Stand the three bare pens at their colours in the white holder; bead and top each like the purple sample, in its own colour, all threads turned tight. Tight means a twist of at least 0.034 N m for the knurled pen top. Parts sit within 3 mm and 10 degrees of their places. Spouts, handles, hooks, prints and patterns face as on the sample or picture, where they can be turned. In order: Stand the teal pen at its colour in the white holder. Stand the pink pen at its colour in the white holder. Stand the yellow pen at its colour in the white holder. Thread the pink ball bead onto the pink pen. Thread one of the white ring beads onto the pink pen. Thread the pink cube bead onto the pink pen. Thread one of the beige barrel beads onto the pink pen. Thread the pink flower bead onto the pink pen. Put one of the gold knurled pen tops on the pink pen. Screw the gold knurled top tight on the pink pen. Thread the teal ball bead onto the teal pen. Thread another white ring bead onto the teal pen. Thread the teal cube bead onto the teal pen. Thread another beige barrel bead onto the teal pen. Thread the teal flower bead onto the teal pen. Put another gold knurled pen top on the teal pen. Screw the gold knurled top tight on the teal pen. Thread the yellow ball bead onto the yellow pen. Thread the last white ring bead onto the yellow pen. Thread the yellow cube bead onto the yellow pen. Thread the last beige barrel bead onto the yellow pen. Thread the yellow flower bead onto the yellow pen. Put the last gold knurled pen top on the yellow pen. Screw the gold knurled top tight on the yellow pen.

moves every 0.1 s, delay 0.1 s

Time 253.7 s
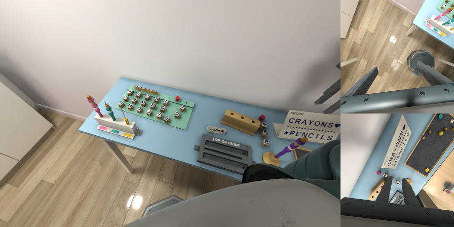C553 R639599331499600499510499400032e661546251 L360566277500600500593500535128e336535205

R581511468501516498500e495494464
R579517464500516498500e495499469
R576524464500516499500e495503473
R574531463500516499500e496507479
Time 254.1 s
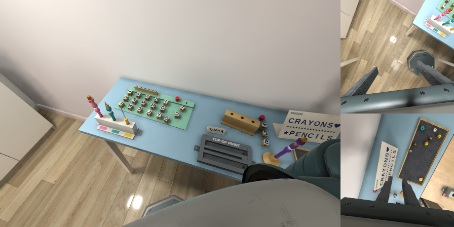C553 R669604321499600500489500401032e659544236 L360566277500600500593500535128e336535205

R571537464500517499500e497511484
R568543465500517499500e498515489
R565548465500516499500e500518496
R564551466500515499500e501520501
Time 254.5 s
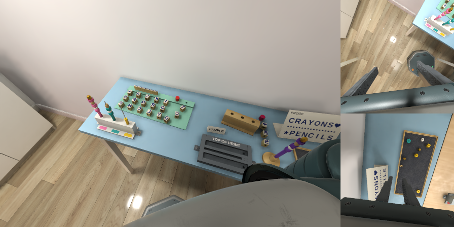C553 R693616309499600500470500405032e658548232 L360566277500600500594500535128e336535205

R563552466500514498500e502522508
R562553467500512498500e504524516
R558552470500509498500e504526521
R550551474500506498500e504527525
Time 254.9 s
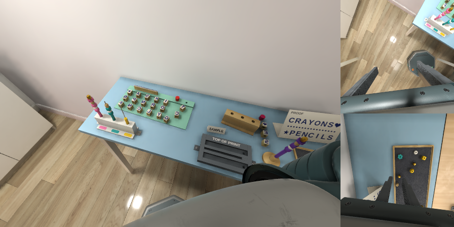C553 R713633297499600500456499410032e659555235 L360566277500600500593500535128e336535205

R537546481e503526523
R522537490e502522519
R511526496
R504513500500500499500
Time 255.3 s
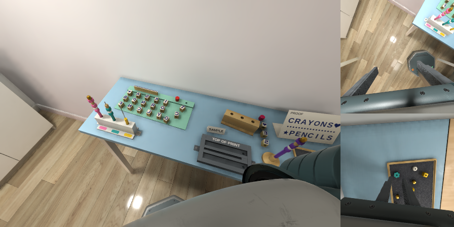C553 R725648291499600500452500412032e659563241 L360566277500600500593500535128e335535205

hold
hold
R499499500
hold
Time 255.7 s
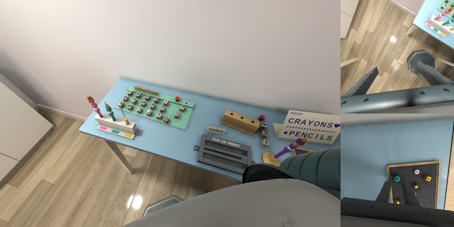C553 R726650291500600500452500412032e659564242 L360566277500600500593500535128e336535205

R499500500
R499505500
R498510500
R497515500
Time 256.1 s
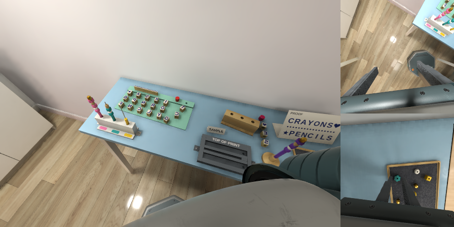C553 R726651291500600500452500412032e659565242 L360566277500600500593500535128e336535205

R498517500
R499515500
R499511499
R499506499
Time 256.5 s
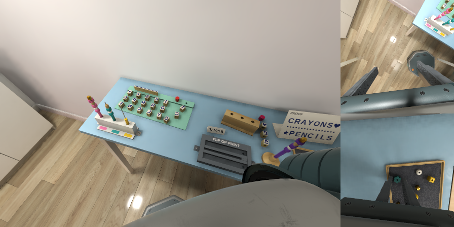C553 R725657292500600500452500412032e659568243 L360566277500600500593500535128e336535205

hold
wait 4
R499499499
R498499499
hold
